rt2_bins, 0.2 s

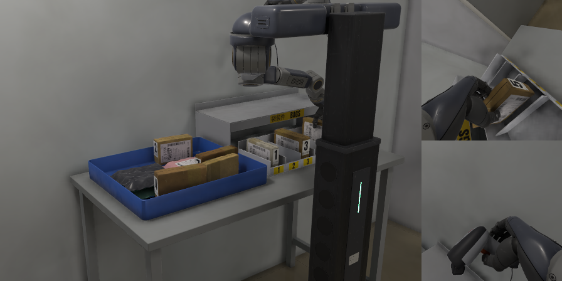R 554 -278 1336, 32 32 -89, 90 20 40, 37, tips 15 17 124, 21 69 125, 4 70 125, -13 69 122, -28 67 109. L 323 -381 921, 33 1 -95, 7 100 4, 29, tips 14 -24 125, 20 -68 125, 4 -68 125, -13 -68 122, -27 -64 110. Base. Camera -962 1107 1461, 77 -56 -30, -59 -81 -1

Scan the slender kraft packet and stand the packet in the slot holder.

0 129 128 129 128 128 128 194 128 128 128 128 128 128 128 128 128 128 128 128 128 128 128 128 128 111 127 129 130 218 128 128 128 128 128 128 128 128 128 128 128 128 128 128 128 128 128 128
